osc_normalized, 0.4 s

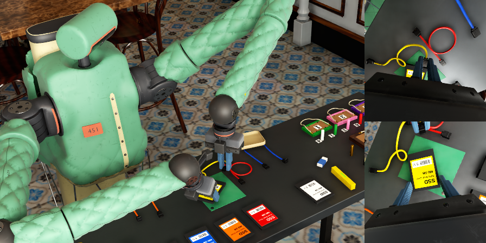R 565 140 19, -29 44 -85, 83 55 1, 69. L 510 254 43, 0 0 -100, 83 56 0, 13. Camera 1669 -485 1118, -74 39 -55, 50 86 -7

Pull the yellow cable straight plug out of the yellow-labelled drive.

[0.003, 0.002, 0.005, 0.000, 0.000, 0.000, -0.63, -0.037, 0.047, 0.102, -0.007, 0.010, 0.070, 1.00]
